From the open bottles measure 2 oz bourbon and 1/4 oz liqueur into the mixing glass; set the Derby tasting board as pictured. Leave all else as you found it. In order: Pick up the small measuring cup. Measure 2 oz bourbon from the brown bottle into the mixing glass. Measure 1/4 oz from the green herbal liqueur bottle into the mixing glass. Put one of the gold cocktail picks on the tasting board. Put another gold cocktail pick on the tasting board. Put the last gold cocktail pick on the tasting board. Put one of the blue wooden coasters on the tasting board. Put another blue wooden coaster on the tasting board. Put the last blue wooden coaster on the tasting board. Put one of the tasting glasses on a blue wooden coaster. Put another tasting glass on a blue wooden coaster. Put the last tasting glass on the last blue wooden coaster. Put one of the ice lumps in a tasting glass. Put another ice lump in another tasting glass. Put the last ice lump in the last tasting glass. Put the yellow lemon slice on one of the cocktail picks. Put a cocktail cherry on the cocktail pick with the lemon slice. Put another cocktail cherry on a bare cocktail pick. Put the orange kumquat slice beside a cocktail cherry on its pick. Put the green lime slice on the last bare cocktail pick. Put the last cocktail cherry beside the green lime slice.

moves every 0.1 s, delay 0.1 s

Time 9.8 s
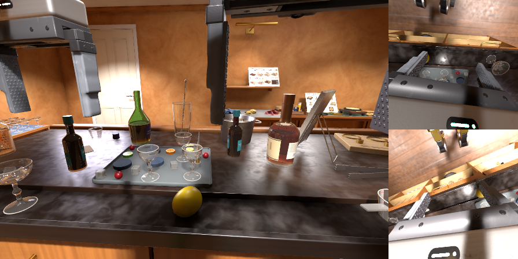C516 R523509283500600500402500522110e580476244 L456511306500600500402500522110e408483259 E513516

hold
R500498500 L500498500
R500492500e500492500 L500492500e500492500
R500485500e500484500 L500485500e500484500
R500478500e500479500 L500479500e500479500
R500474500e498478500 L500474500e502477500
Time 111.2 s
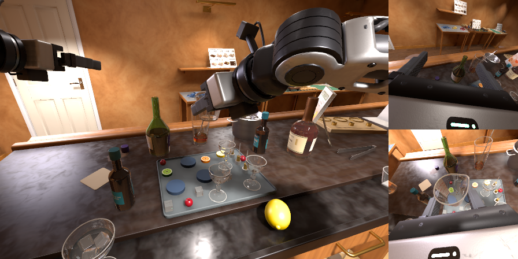C524 R510528342457553573586500550053e601508285 L431507364523521595597500476110e380526255 E500524

R499500500 B500500444
L499500499 B500500452
B500500460
B500500468
R499500500 L499500500 B500500477
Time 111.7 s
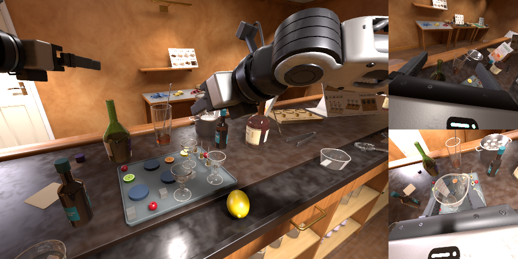C524 R510528342457553573586500550053e601508283 L431507364523521595597501476110e380526256 E500524

B500500487
L498500499
R499500500
hold
hold
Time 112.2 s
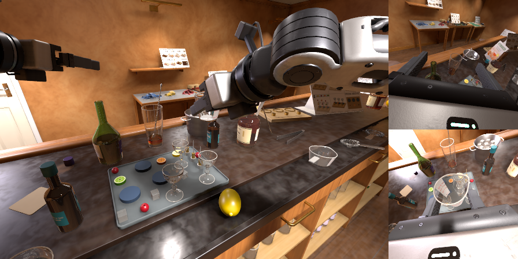C524 R509528342457553573586500550053e602508282 L430507364523520595597500476110e381526257 E500524

hold
L496513502500501500500
L492528505
L487542508500502500500
L486548509500503500500
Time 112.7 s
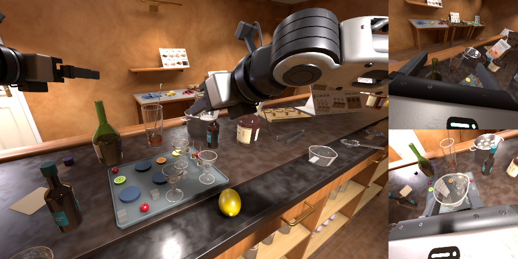C524 R509528342457553573586500550053e602508282 L428514365525520595597500475110e380528256 E500524

L485552509500503500500
L485552509500503500500
L485553509500503500500
L485551509500503500500
L487544508
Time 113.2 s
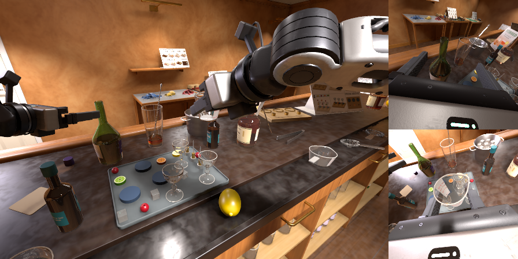C524 R509528342457553573586500550053e602508282 L420542370530520593595501469110e377536252 E500524

L489537507499502500500
Re500500500 L492533506499502500500e502494506
Re499500500 L495524505e503483508
Re500500500 L496515503e504476508
L495510502500500500500e504482506
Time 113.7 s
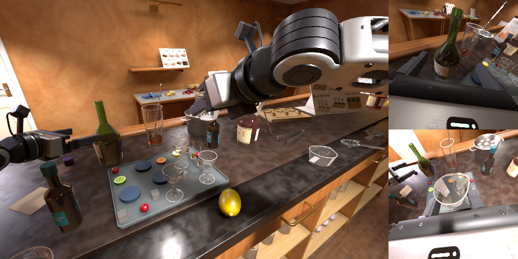C524 R509528342457553573586500550053e602508282 L416559373533521592594500466110e378535254 E500524

L494510501e503490505
L496512501499501500500e502497504
L497510501e501501503
L498508501e501502503
L499503501e500501500
